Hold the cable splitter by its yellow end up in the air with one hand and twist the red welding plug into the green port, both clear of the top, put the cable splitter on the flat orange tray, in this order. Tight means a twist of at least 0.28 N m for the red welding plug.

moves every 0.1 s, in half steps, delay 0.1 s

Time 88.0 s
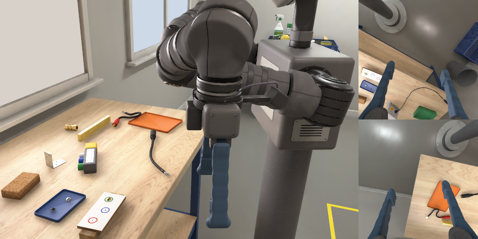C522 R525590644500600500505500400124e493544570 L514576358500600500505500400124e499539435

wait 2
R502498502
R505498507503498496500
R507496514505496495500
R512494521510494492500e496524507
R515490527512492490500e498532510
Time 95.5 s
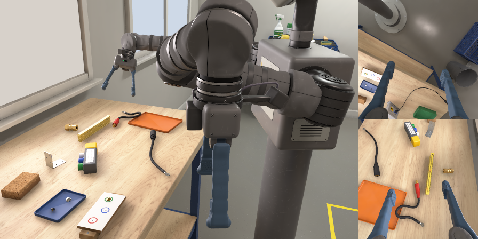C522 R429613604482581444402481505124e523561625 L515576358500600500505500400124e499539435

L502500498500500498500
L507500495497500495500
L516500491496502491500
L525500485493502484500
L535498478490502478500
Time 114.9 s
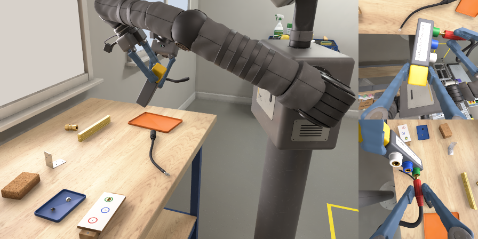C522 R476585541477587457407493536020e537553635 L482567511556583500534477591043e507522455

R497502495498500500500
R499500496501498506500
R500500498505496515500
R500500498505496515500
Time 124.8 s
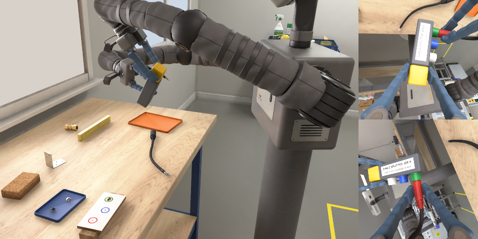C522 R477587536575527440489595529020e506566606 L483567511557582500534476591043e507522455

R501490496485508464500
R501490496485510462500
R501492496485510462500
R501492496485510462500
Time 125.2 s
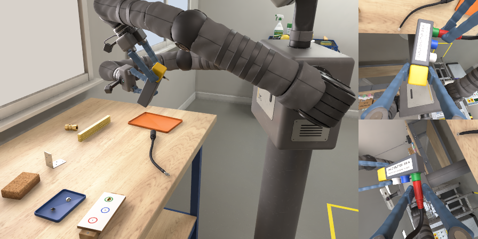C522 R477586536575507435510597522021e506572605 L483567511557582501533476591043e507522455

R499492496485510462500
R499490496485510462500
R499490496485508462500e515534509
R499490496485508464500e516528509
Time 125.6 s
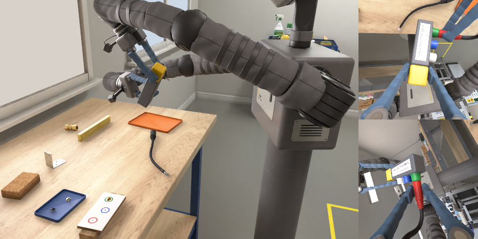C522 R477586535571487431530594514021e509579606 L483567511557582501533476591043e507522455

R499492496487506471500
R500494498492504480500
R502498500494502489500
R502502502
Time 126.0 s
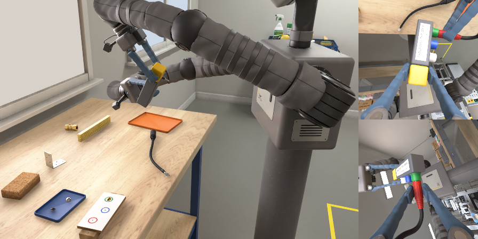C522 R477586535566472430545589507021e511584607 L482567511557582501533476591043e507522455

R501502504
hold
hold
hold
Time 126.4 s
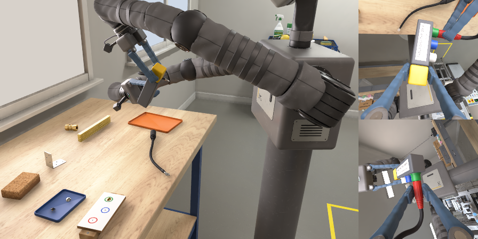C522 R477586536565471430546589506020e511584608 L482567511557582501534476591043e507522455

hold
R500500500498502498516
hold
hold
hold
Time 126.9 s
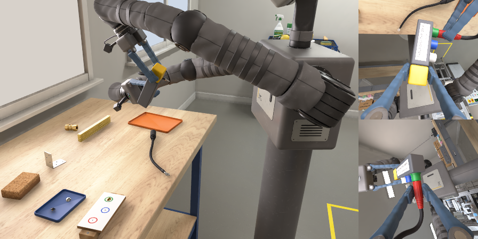C522 R477586536565471429546588506020e512585608 L483567511557582501534476591043e507522455

R500498500500500500500
R500500500
R497504504502500502500 L498498500
R494508511504500509500 L501500496502502500500
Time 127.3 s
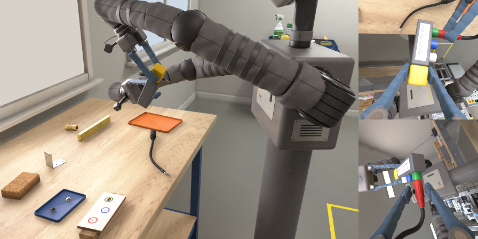C522 R477586536564471429546588505037e512584608 L483567511557582500534477591043e507522455

R487514522509498514500 L505504495504504501500
R480518529515496519500 L510510492504506501500
R479518524522494513540 L512514490506508501500
R485512511527492499540 L513516488506508499500
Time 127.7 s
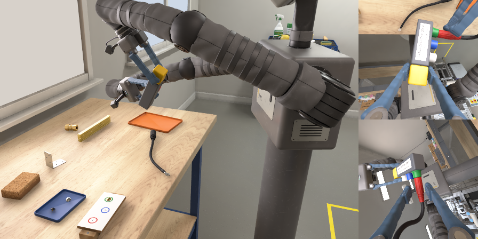C522 R474589540568482429538592513037e509582606 L484569510556583499537476590043e506523452

R495506495531490486540 L513514488506508499500
R501504484533490476540 L513514488506508499500
R504504480536490473540 L513514488506508499500
R506504479536490471540 L513514488506508499500
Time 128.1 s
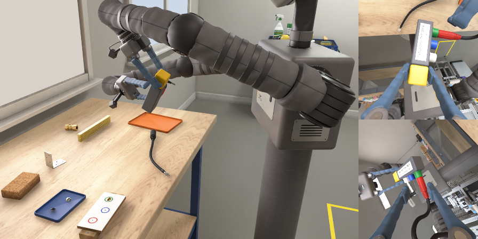C522 R473590539570488430545584530060e507580604 L486572508557582498540474588043e505524448

R509504477536490471500 L513514488506506499500
R509504475536490471500 L512516490506508499500
R509506475536492471500 L512516490504508499500
R509508477536492471500 L512516490504508499500
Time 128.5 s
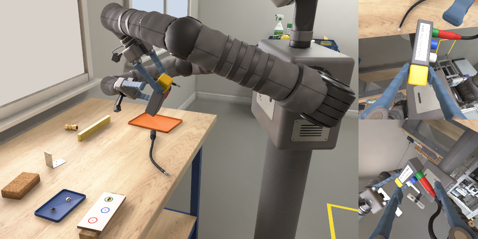C522 R475590535572490431556567550088e506578603 L488575506557582498544472585043e504525443

R511508478536492471500 L512514490504508499500
R513508476536492471500 L513514488506508499500
R515510475536494471500 L513516488506508499500
R515512475536494471500 L513516488507508497500
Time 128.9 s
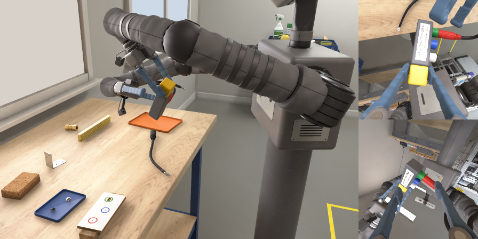C522 R477592531574493433563543565088e505577602 L491578504558582496548470583043e503527440

R517514475536494471500 L512516490507508497500
R518516473536492471500e493488493 L510514490
R520516471536492471500 L512514490504508499500
R520518471536494473500 L513514488504508499500
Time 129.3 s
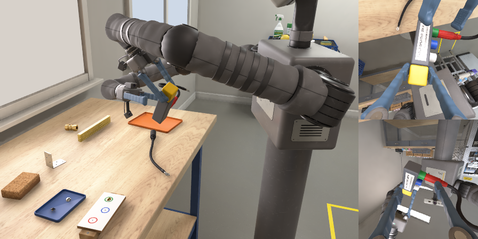C522 R480594527576494435565517574088e505576601 L493582502558581495551468580043e502529437

R522518472536494473500 L513516488506508499500
R522520472538494473500 L512516490506508499500
R522520470538494471500 L512514490507508497500
R522520470538494473500 L512514490505508497500
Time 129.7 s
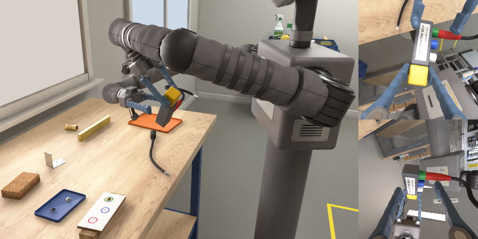C522 R484598522577496437563489577088e504575600 L495585500559581494554466577043e501531434

R520518473531496476500 L510512492505506497500e495516487
R515514478524496482500 L507510493504504499500e496514489
R509510487516498489500 Le497512493
L502500498
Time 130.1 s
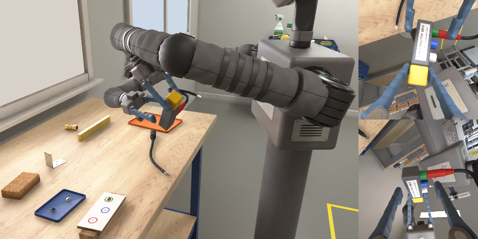C522 R487601517578496438557467575088e503574599 L497587499560580493557465574043e501533432

hold
hold
hold
hold
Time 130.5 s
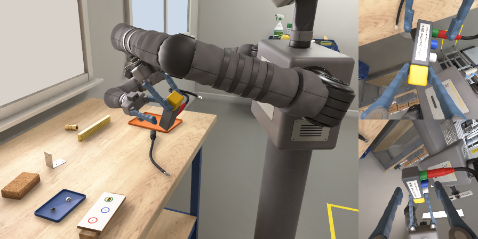C522 R487601517579497438557464574088e503574598 L497587499559580493557465574043e501533431

R507498493500500500496
R513498488498500498500
R523498478
R530500471496502499500
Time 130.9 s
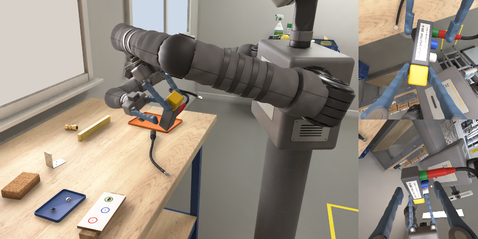C522 R488601516579497438557464574084e503574599 L497587499559580493557465574043e501533431

R533498470
R530498473
R522498482
R515500487
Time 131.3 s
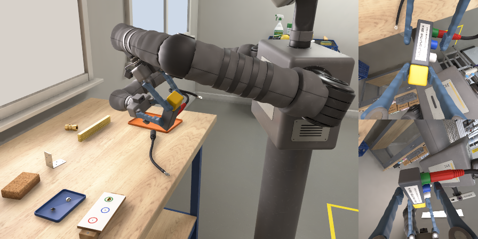C522 R494600510578496438557465574084e504575601 L497587499559580493557465574043e501533431

hold
hold
hold
R502500500498500500460
R500500500498500500460
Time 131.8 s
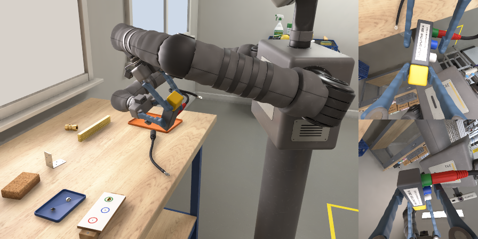C522 R495600510578495438557465574084e504575601 L497587499559580493557465574043e501533431

R500500500500500500460
R500500500500500500460
R500500500500500500490
R500500500500500500490
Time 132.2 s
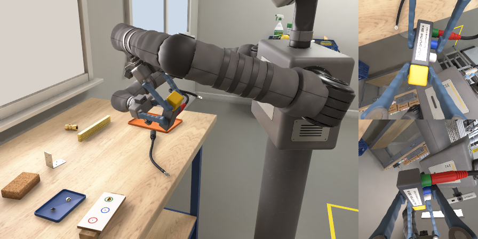C522 R495600510578495438557465574062e504575601 L497587499559580493557465574043e501533431

R500500500500500500490 L500500500500502500523
hold
hold
hold
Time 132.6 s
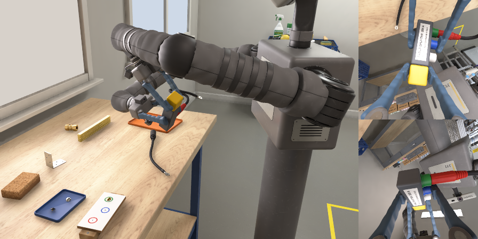C522 R495601510578495437557466574062e504575601 L497588499559580492557465574043e501533432

hold
hold
L498498500
L491488502
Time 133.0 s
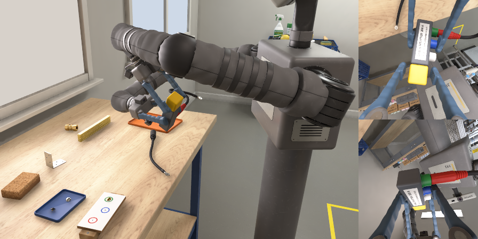C522 R495601510578495438557466575062e504575601 L497587499559580492557465574066e501533432

R500498502 L479472504
R498500512502500502500 L462450505
R492506529504500509500 L450434506
R484514560507498518500 L452434507
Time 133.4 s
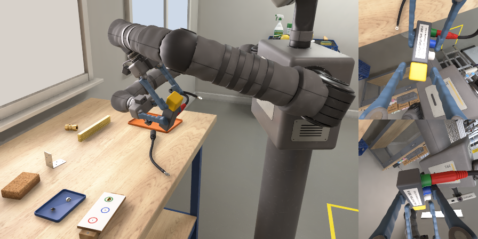C522 R495601510578495438557466575062e504575601 L494583499559580492557465574066e502530435

R478524589509496528500 L464448507
R471530613511494535500e516458532 L479470504
R469534622513492539500e516454532 L491486502500500500500
R466536630512490541500e515452529 L498496500
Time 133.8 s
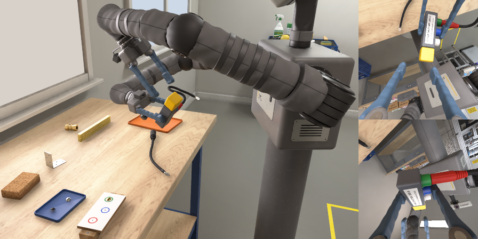C522 R492605523579509439561472574062e507571606 L487574500559580493557464574066e505523443

R465536632512490541500
R465536632512488541500
R465536632514488542500
R465536632515486540500
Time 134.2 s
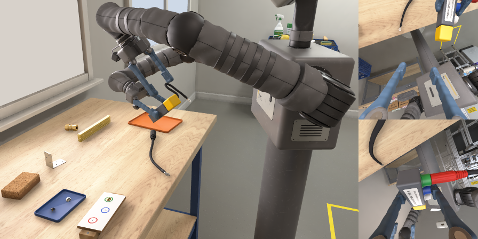C522 R485611545576532444563482576062e509564611 L487573500559580493557464574066e505523444

R465534634515486540500 L500500500
R465534634515484540500
R465536634515484540500
R465540632515482540500
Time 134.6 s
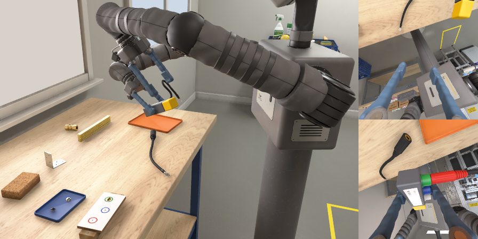C522 R479617568570554453560492579062e512558614 L487573500559580493557464574066e505523444

R464542631517482538500
R464546631517482538500
R464548629517482536500
R469558616516482532500
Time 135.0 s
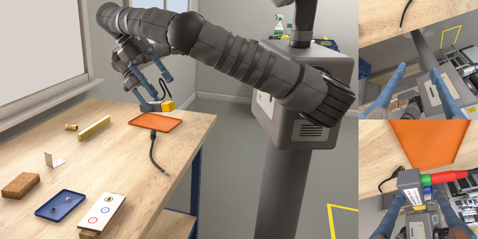C522 R472626592558574466552499585062e515555618 L487573500559580493557464574066e505523444

R475566593513486527500
R484564560511490518500
R491554535
R497534514
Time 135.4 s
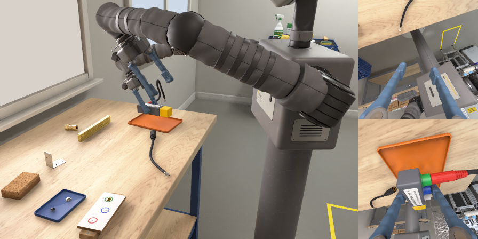C522 R468635607549583474546501589062e517558619 L487573500559580493557464574066e505523444

R497516504
hold
hold
hold
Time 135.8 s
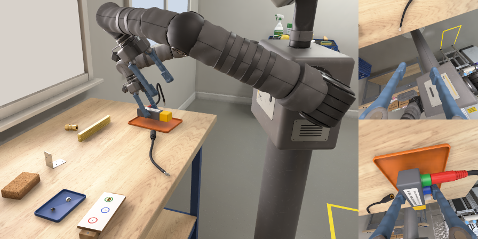C522 R468640608548585476545500589062e516560619 L487573500559580493557464574066e505523444

hold
hold
R500494500
hold
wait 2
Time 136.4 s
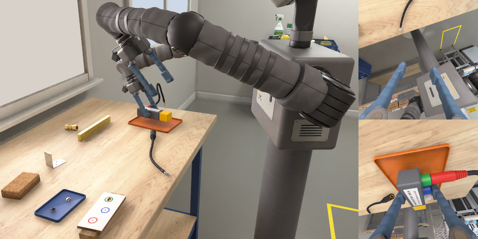C522 R468640608548585476545500589062e516560619 L487573500559580493557464574066e505523444

hold
R502504500
R504512501502500500500
R505522503
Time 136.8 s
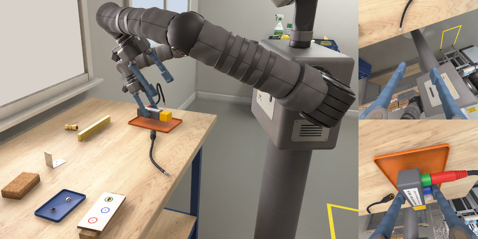C522 R468640608548585476545500589062e516560619 L487573500559580493557464574066e505523444

R505528503
R504528503502500500500
R502522500
R500512500
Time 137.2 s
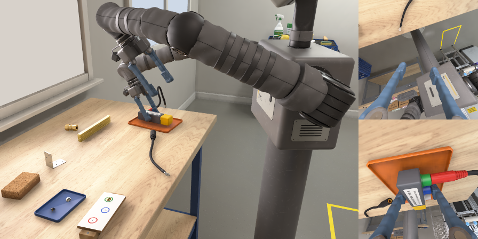C522 R469645609547585476545500589062e517562619 L487573500559580493557464574066e505523444

R500506500
R500502500
R500500500
hold
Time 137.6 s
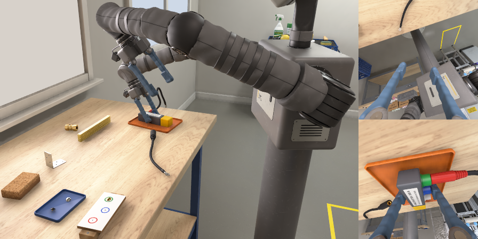C522 R469647609547585476545500589062e517563619 L487573500559580493557464574066e505523444

hold
hold
R500498500502500500514
hold
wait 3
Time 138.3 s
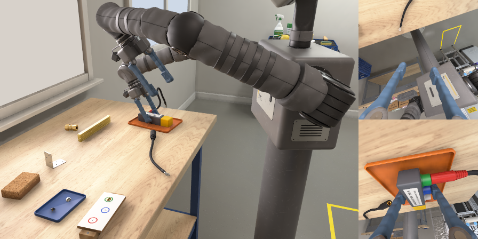C522 R469647608547585477545500589065e517563619 L487573500559580493557464574066e505523444

R500500502
R500500502
R498496502
R493490503
